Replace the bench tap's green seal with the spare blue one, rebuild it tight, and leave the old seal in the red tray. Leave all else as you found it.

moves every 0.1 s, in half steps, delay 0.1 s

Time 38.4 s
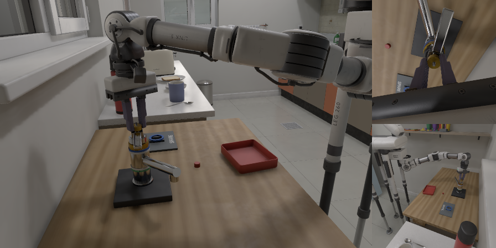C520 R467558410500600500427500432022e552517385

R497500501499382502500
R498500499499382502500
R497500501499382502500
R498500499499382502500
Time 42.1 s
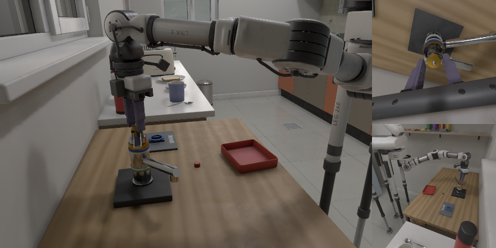C520 R467558410500600500555500416034e553513386

R500500500500610500500
R499500502500610500500
R500502500500610500500
R500500500500586500500
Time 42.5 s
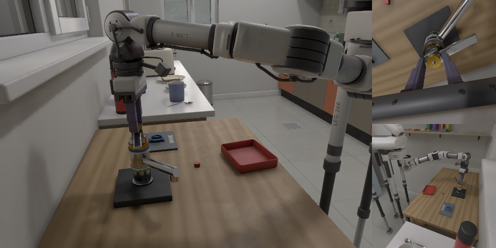C520 R467558410500600500480500402034e552515385

R500500500500546500500
R500500500
hold
hold
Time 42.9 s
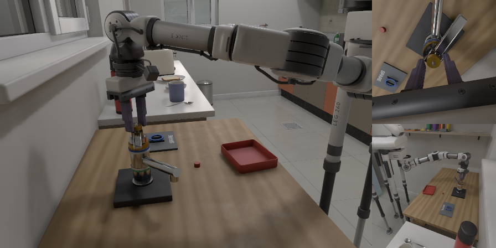C520 R467558410500600500444500417034e552516385

R500500500500500500478
hold
hold
hold
hold
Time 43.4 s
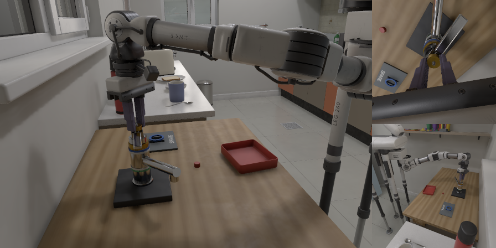C520 R467558410500600500444500417022e552516385

hold
R500500500500476500500
R500498500500436500500
R500498500500404500500
R500498500500392500500
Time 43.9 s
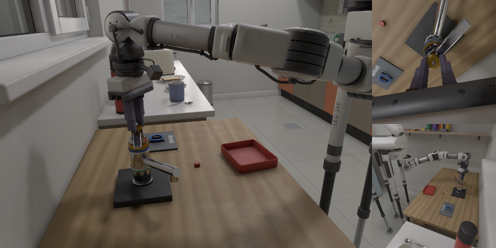C520 R467558410500600500461500408022e552516385

R500498500498390499500
R500498500498390499500
R500498500500390500500
R500496500499390502500
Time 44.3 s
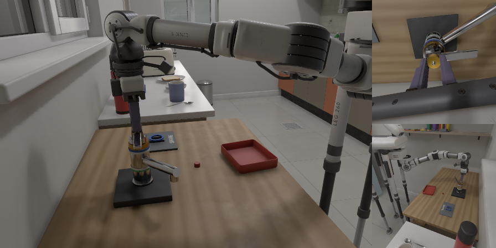C520 R467558410500600500536500407022e553514385

R500496500498390499500
R499496502500392500500
R499496502499392502500
R499496502500390500500
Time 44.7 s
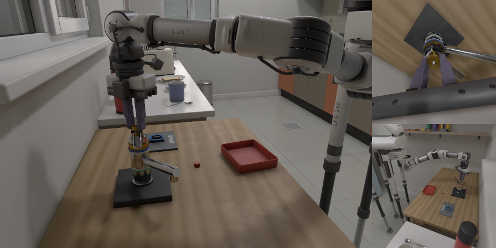C520 R467558410500600500591500458022e553511386

R499496502498390499500
R499496502498390499500
R499498502499390502500
R499498502499390502500
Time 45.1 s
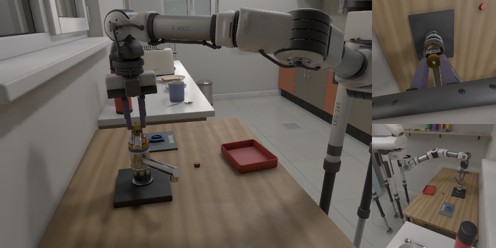C520 R467557410500600499594500533022e554509387

R499498502499414502500
R499500502500456500500
hold
hold
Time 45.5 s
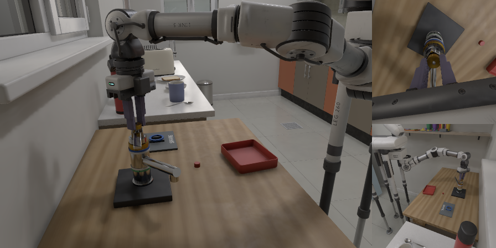C520 R467557410500600499560501580022e555506388

R497484501
R497468501
R495452509500504500500
R492452520501506503500
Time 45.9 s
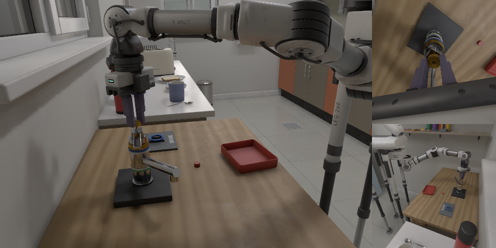C520 R467554410500600499560500580022e554505389

R487478543500508500500
R483512559500510500500
R479548570500510500500
R477570569500510500500
